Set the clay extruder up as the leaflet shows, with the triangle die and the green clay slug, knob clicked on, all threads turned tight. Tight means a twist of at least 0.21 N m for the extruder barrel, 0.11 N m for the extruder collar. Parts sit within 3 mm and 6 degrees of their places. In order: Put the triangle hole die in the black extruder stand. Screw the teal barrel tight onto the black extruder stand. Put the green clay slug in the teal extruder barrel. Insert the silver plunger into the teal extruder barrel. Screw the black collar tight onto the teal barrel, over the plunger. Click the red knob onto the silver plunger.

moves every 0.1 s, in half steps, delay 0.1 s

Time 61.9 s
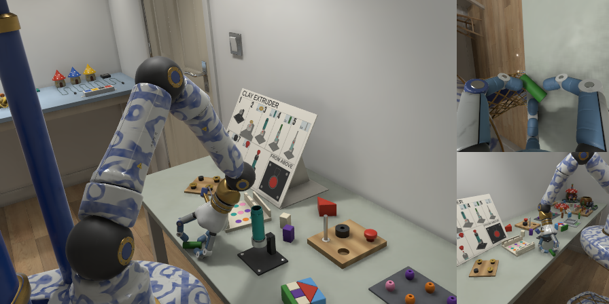C523 R459668495442581508581558489037t500473632i523513633m477513633e460549466

Rt500505500i496498500m505497500
Ri496497500
Rt500503500i496497500m505497499
Rt500503501i496497500m505497500
Ri496498500m504497500
Rt500503500i496498500m504498500
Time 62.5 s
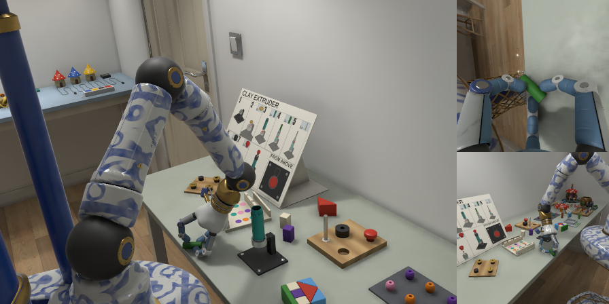C523 R459668495442581508581558489024t500479632i518510633m484510633e460549466

Rt500500499i498499499m502499499
Rt500502498i496498497m504498497
Rt500501499
Ri497499498
R500496500m503499498
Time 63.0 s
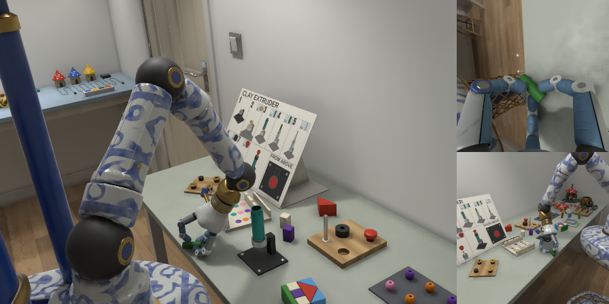C523 R459668495442581508580558489020t500481632i516508632m485508633e460549466

R500490500
R500480500
R500472498
R500466498
R500462500
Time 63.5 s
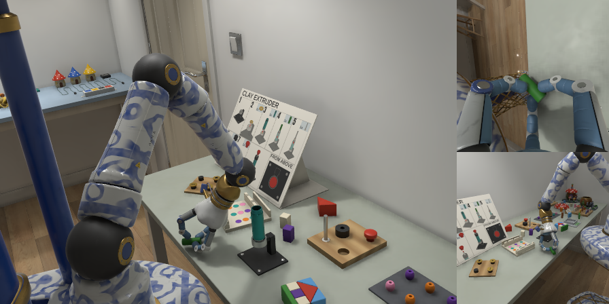C523 R459665495443581509581558489020t500481632i516508632m485507632e459546464

R500462500
R500466500
R500478500
hold
hold
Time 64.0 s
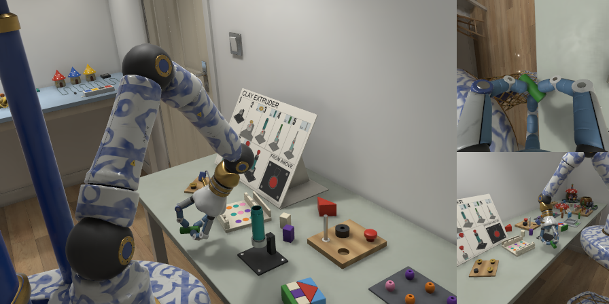C523 R459656495442581509581558489020t500481632i516508632m485507632e456541459

hold
R513484495499500485500
R527470489496500471500
R530460486495500464500
R532460486496498462500
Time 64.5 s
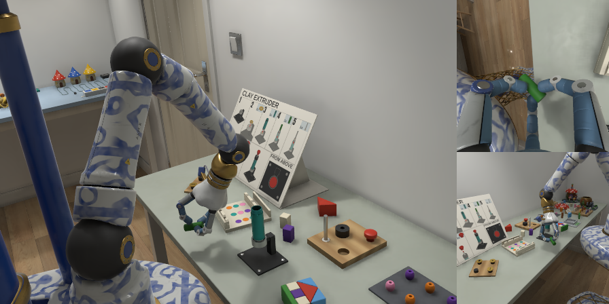C523 R463652493454588507588547488020t500481632i516508632m485507632e453537455

R532458486496498462500
R530458486494500462500
R531458488494500460500
R531458488496498460500
R529458488496498462500
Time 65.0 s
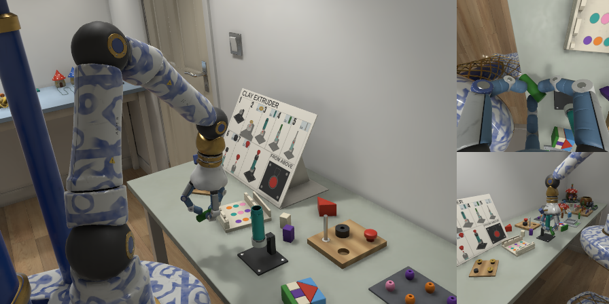C523 R473642489487599503598513487020t500481632i516508632m485507632e441527443

R529458488494500462500
R530460486494500462500
R530460486494498462500
R530460486494498460500
R532462486494500460500
